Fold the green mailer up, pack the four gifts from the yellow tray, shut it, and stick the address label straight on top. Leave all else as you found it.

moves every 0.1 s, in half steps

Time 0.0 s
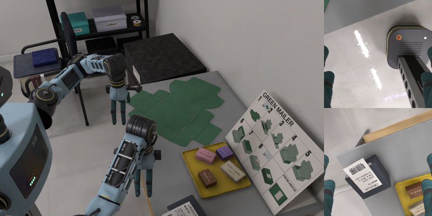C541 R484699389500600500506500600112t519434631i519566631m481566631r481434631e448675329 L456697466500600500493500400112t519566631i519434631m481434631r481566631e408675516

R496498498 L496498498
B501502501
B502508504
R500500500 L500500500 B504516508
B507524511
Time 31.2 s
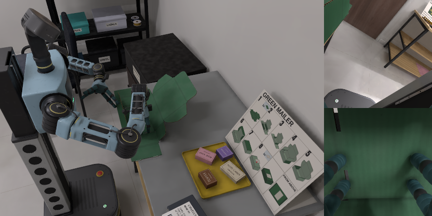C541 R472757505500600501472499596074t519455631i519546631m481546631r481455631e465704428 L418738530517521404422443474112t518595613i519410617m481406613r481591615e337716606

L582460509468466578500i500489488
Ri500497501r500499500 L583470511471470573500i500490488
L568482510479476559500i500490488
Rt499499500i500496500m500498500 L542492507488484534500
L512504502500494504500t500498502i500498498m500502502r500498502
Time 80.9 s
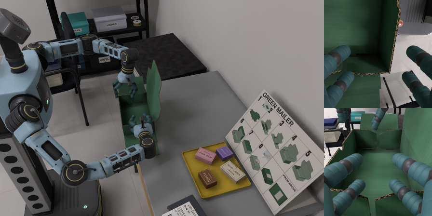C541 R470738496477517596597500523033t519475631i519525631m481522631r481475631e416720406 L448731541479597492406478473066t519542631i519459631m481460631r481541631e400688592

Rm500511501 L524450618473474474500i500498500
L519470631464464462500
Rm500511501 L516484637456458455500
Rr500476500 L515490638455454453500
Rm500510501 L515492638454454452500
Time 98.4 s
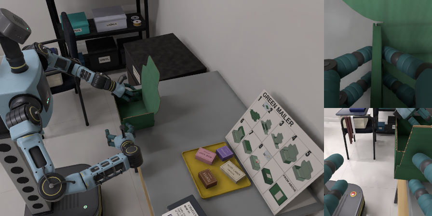C541 R448736472461528588591500541080t519452631i519548631m481548631r481452631e401717390 L459749557577560523528501404003t518509630i519490629m481492630r481511628e365730599

R526556403489508496500e488478480
R519548424489508496500
hold
R501510485
R499502497
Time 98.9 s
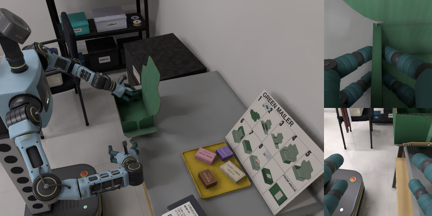C541 R452745458465534587593501537080t519452631i519548631m481548631r481452631e399714387 L459749557577560523528501404003t518509630i519490629m481492630r481511628e365730599

hold
Rt500501500i500499500m500498500r500502500
R519488494491518500500t500504500i500495500m500495500r500505500
R549472486476546498500
R573458479462570498500t500501500i500498500m500497500r500503500
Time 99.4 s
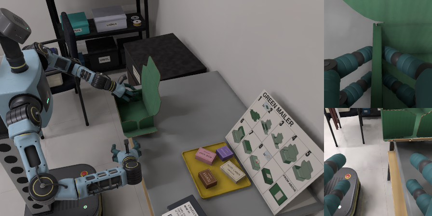C541 R457743456479542588598503522073t519455631i519545631m481544631r481456631e398710384 L459749557577560523528501404003t518509630i519490629m481492630r481511628e365730599

R586452476458582497500t500509500i500487500m500486500r500514500
R591454484460580498500t500501500i500498500m500497500r500503500
R598462497465572497500t500509499i500487499m500487499r500513499
R609474517475552495500t500497500i500504500m500505500r500495500
R620488543487530495500
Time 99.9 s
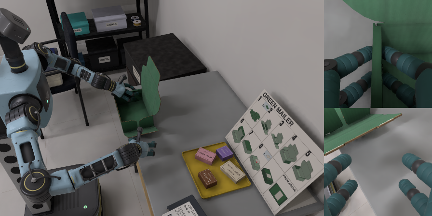C541 R480736454522564574596501471061t519460631i519537631m481537631r481463631e397699380 L459749557577560523528501404003t518509630i519490629m481492630r481511628e365730599

R600496550i500507500
R559500537498504499500
Rr500498500
hold
hold
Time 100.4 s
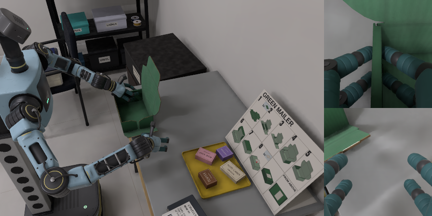C541 R491736460524565572595500468070t519457631i519543631m481542631r481457631e408708389 L459749557577560523528501404003t518509630i519490629m481492630r481511628e365730599

L499500502501500498500
L500500500504500500500
L499500497506500501500
hold
hold
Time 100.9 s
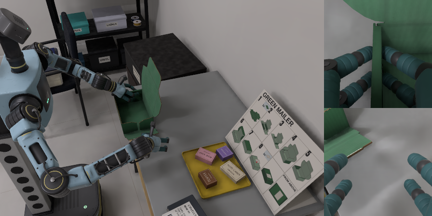C541 R491736460524565572595500468070t519457631i519543631m481542631r481457631e408708389 L459749556576560525528504404003t518509630i519490629m481492630r481511628e366730598

L499500502501500498500
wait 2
R500510491
R501520487501500498500
R496510498498504499500
R489492519496506500500
